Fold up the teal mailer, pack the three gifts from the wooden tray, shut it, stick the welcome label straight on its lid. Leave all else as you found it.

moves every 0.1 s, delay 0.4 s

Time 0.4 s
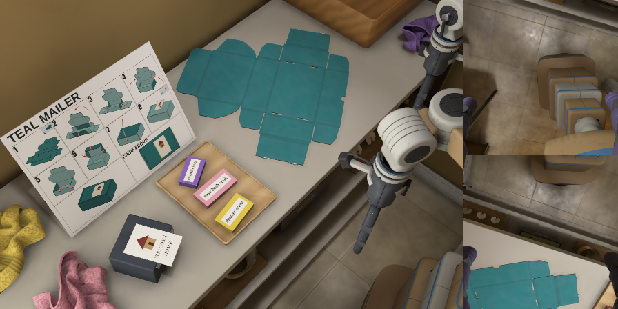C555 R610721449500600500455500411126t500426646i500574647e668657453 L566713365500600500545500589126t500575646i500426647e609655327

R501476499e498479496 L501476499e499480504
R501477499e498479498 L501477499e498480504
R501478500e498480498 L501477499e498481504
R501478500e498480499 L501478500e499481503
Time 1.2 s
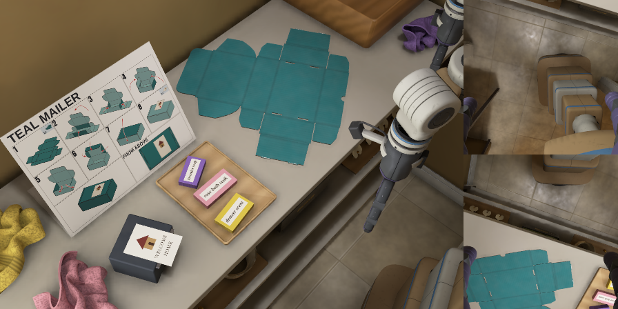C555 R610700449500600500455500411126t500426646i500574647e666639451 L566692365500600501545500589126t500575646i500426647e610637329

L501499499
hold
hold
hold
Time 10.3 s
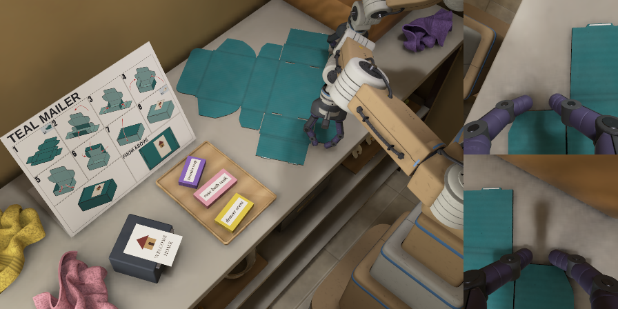C555 R587785550492592538595519476016t500484646i500516647e640696509 L563786460495598480403500525016t500516646i500484646e565694425

R519501472484507493500i500502500e495507491 L498501483505509498500t500501501e469489481
R525501465477509496500 L497501478506510497500e466486476
R528502463479510499500 L498501478507511496500i500498501
R529501461486510501500i500502501 L499501479506511496500
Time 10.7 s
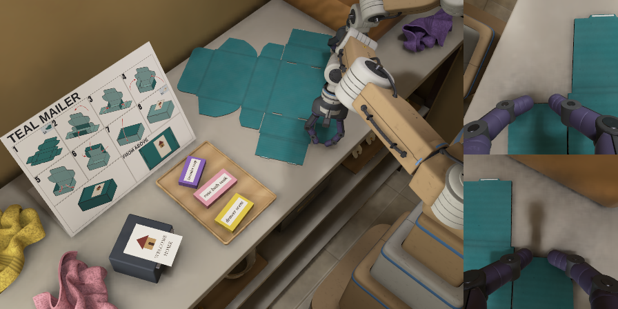C555 R588785547497593536595514473015t500484646i500515646e638697506 L563786461494598481404499527014t500516645i500485646e568694427

R527500460491510502500i500501501e531490531 L499501481506511496500t500502501
R526499459492511503500i500501501e529491525 L498501481506511496500i500498502
R526499457493511503500e525492519 L498501481505512496500e478504474
R524500457495510502500e517498513 L498501483503512497500t500502501i500497502e483504480
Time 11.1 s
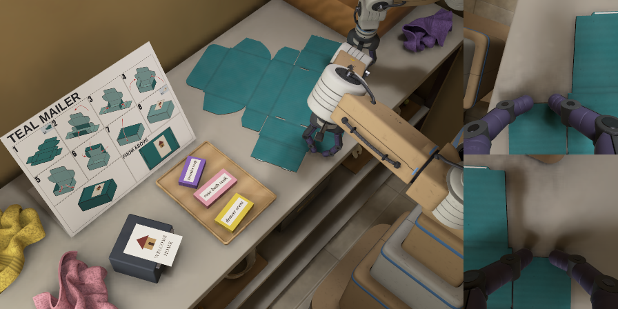C555 R599786535504599511591501458015t500484646i500515646e642696511 L561786453495599491409499541014t500516646i500485646e553689416

R523500457496510501500t500501500e512501508 L498501484502512498500
R521499458497510500500e506506504 L499501486501511498500
R516499464498508500500i500502501e502505501 L500501489501509499500i500496501
R510499473498505500500e499500499 L501501492500507499500i500495501
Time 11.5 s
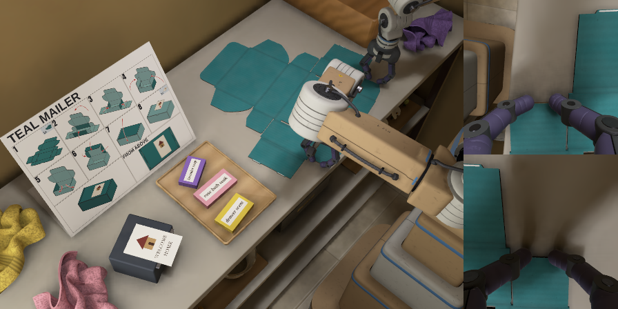C555 R610786519500600503582502443016t500483646i500515646e656692524 L559786444498600499417499556014t500517646i500486646e542688405

R505497482498503500500t500502500e497495498 L502499496500504499500
R500494490e496493498 L503496499
R498491494i500501500e497492499 L504492501i500495501
R498489495e499493499 L505489503
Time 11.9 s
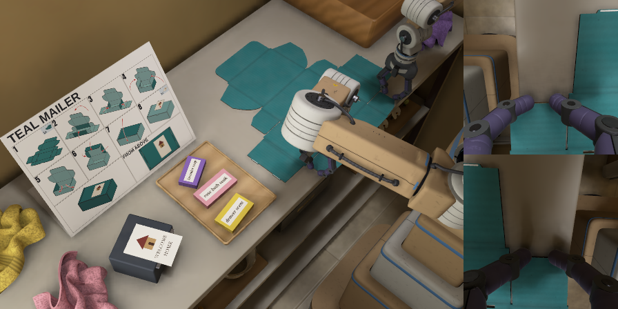C555 R619786505500600502573501432017t500482646i500515647e661693526 L557786439499600500426499567014t500517646i500486646e538687398

R496486494t500501499e497487498 L506486504
R495483493i500499500e495482495 L508483506
R493482491e494483494 L510482508t500503500
R491483489 L512483510e506488507
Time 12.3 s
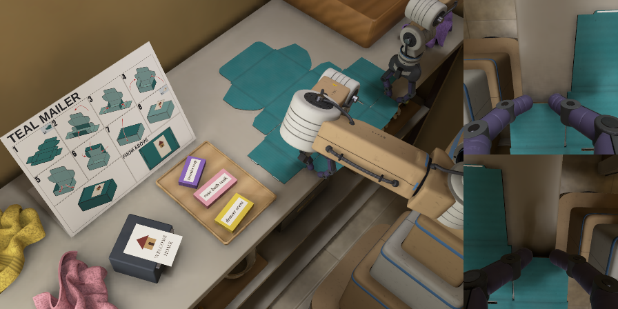C555 R620784502501600501572500430017t500483647i500517647e660690526 L557784437499600499427500569015t500516646i500484647e538686397

R489484487 L514484512t500503501e508488510
R488487486 L515487513t500503501i500496502e509491511
R487489485499499501500 L515489514t500500501i500500501
R487492484498500502500 L516492515502500498500t500495498i500507498
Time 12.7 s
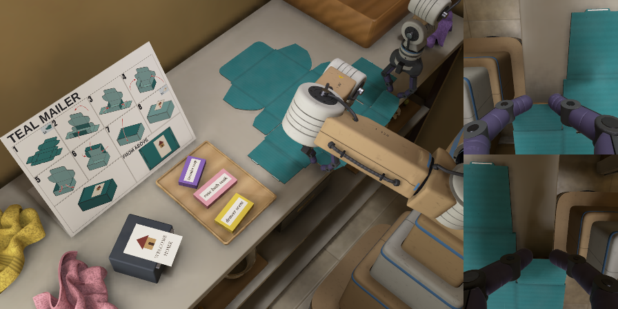C555 R618777501501600501572500430016t500484646i500516647e659683525 L558777439499600499427500569015t500516646i500484646e538682398

R487495484496500504500i500501500 L516496516505500496500t500492497i500512496
R486498485493500507500 L515500515507500493500i500511496
R487501485490500509500t500499500 L514501513510500491500t500497500i500505499
R488503485489500511500t500499501 L515502512512500489500t500502501i500498501
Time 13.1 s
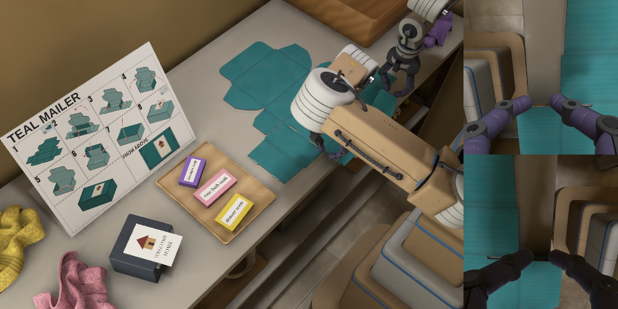C555 R613771495500600500572500431015t500484646i500515646e655679521 L563771444500600500427500569016t500517646i500484646e542677402

R489506486489500511500t500499501 L514506511512500489500t500503501i500495502
R491511488489500510500t500499501 L511510510511500490500t500507502i500491503
R493515491492500508500 L509514508508500493500t500507502
R494517492496500505500 L508518506504500496500t500506502
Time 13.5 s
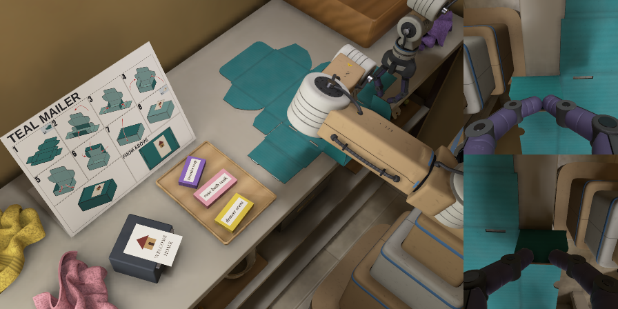C555 R607771489490599489572500431015t500484646i500516646e656681522 L570772451510599511428500569000t500510644i500494643e541679401

R496518494 L506519504502500498500t500504502
R498519495 L504518503
R499516497 L502515501
R500510498 L502510500
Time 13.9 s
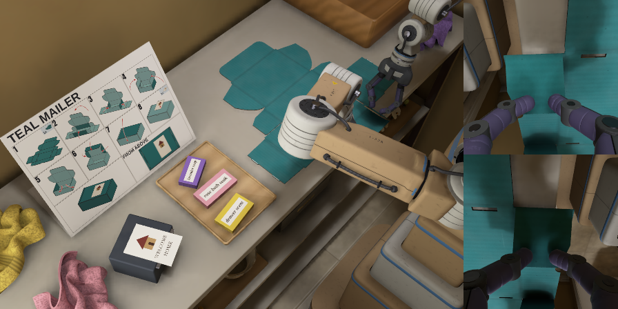C555 R603777484477594476572500431016t500483646i500516646e662690527 L574777456523594524428500569014t500517646i500486646e536687395

R502493500501500499500t500499500 L501495497498500502500t500501500
R504475501503500496500 L500477496495500503500e505478507
R504459507504500496500t500499500 L494461496495500504500e504466504
R506457513505500495500 L487457493495500505500t500499500e504464499
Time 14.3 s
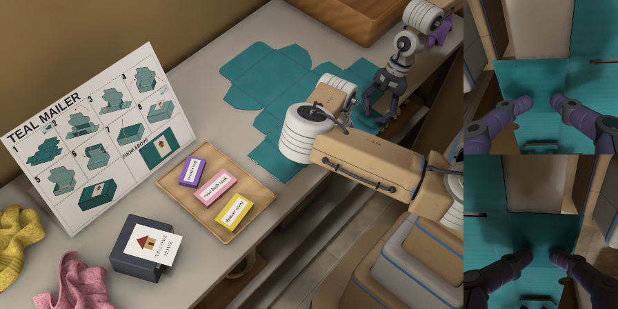C555 R601784483476594476572500431016t500484646i500516646e660696526 L575784458524594526428499569016t500517646i500485646e537693396

R505469511504500496500 L489469494496500503500e503475498
R502487504t500501500 L496487497t500498499e502490500
R500496501 L499496499e501500502
Lt500499500
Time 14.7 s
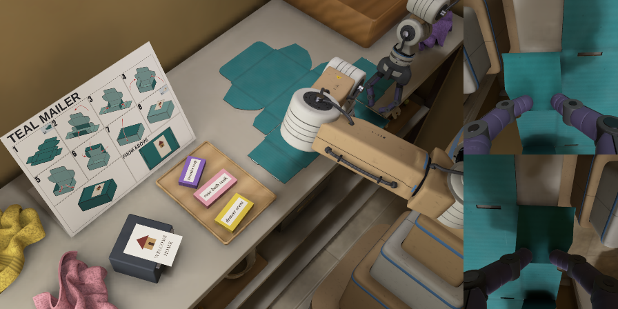C555 R602772485480596480572500431017t500483646i500516646e660689526 L573773456519596520427499569017t500518647i500485646e538685397

hold
hold
hold
hold
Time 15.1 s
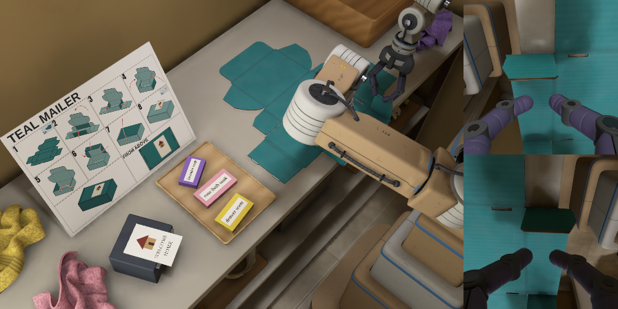C555 R603767488483597483572500431016t500484646i500516646e660683525 L571767455517597518427500569015t500516646i500485646e538679397

R500499500
hold
hold
R506495512502500498500 L488496494498500503500
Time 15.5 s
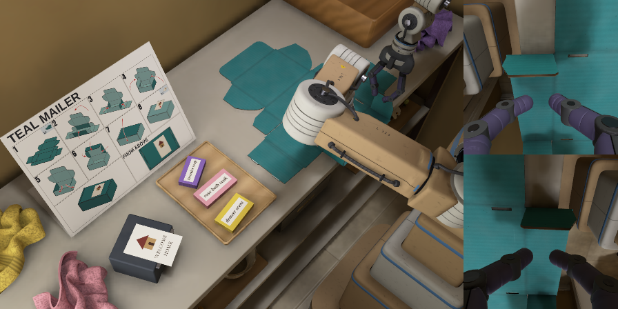C555 R603767488483597483572500431016t500484646i500516646e660682525 L571768455517597518427500569015t500516646i500485646e538679397

R511493527505500496500 L473493489495501505500
R515495541506500494500 L460494484494501506500
R517499550507500493500e509490503 L451498481494500506500
R517504554506500494500e510494504 L446504480494500506500
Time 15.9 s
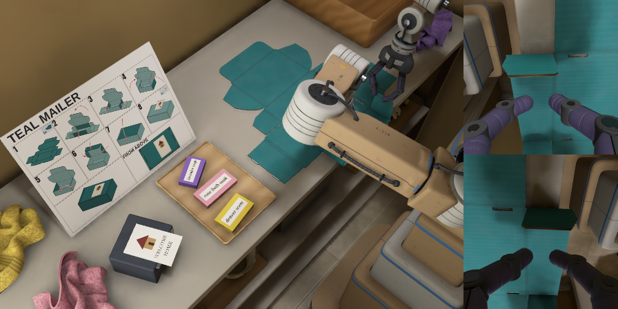C555 R603767488484597483572500431016t500484646i500516646e660682525 L570767455517597517428500569015t500516646i500485646e538679397

R516509553505500496500e508501504 L448509481495500505500
R517511553505500496500 L448511481496500505500
R517513552505500496500 L449514481496500505500
R514522544504500497500 L456523484496500504500
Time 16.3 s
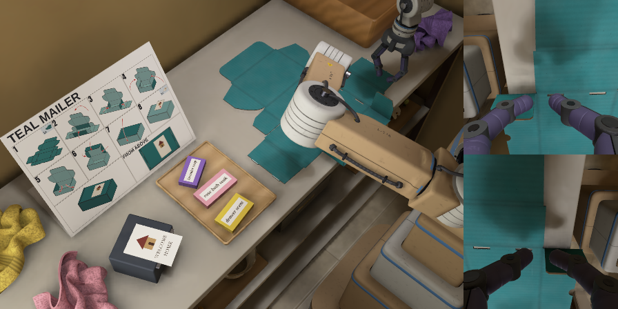C555 R610766508492599491572500431016t500484646i500516646e664678527 L551766448509599509428500569015t500516646i500485646e537676393

R511532535504500497500 L465531487497500504500
R506531519 L482530493
R502523504 L495524497
R501512498 L501512499
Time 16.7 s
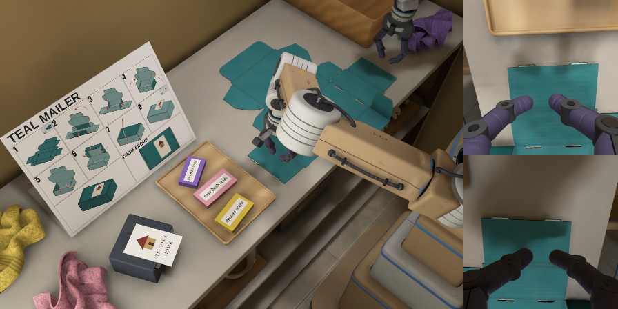C555 R617772531498600497572499431016t500484646i500516646e668679529 L528773440503600502428500569015t500516646i500485646e535678389

L502503499
hold
hold
hold
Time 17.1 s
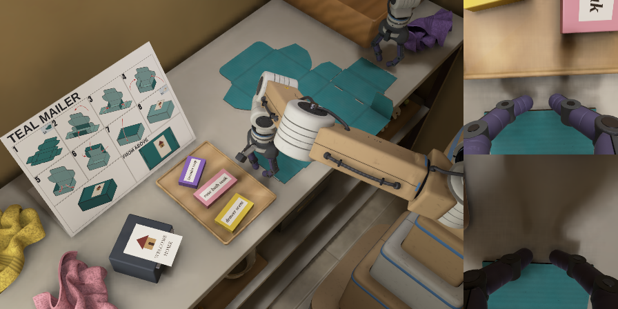C555 R619784538501600499572499431016t500484646i500516646e666687529 L520785437500600500428500570015t500516646i500485646e535686392

hold
L502498500
hold
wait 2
R500501498 L502501501
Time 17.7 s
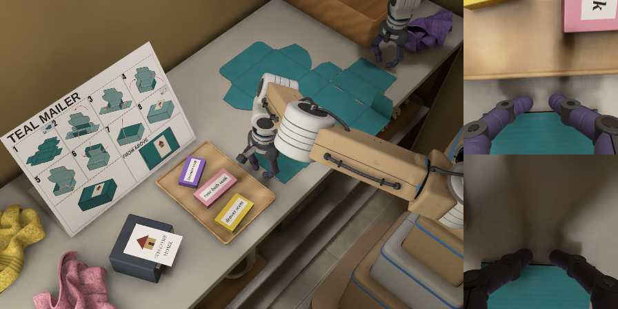C555 R619785538500600500572500431016t500484646i500516646e666688529 L521785438500600500428500570015t500516646i500485646e535687392

R498503496 L504503503
R496502494 L506503504
R495500492 L508501505t500501500
R495500493t500499500 L508501505
R497500495 L506501504i500499501
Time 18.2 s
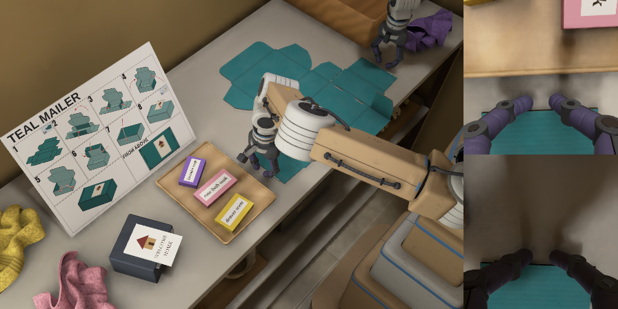C555 R619785538500600500572500431016t500484646i500516646e666688529 L521786438500600500428500570015t500516646i500485646e535687392

R497497495i500499500 L505498503500500499500t500502501
R497495495t500498501 L506496503
R497491495 L506492503i500498501
R497489495 L506489504
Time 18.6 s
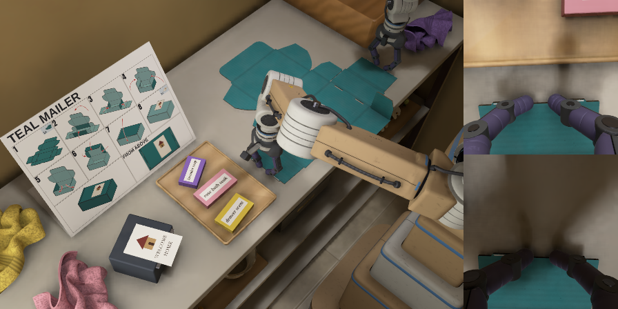C555 R617786536501600500572500430015t500484646i500516646e663689528 L523786440499600500428499569014t500515646i500485646e536687394

R496487494 L506487505i500497501
R495486493i500501500 L507486506
R493484491 L509485507t500502501
R492484490 L510484509i500496501
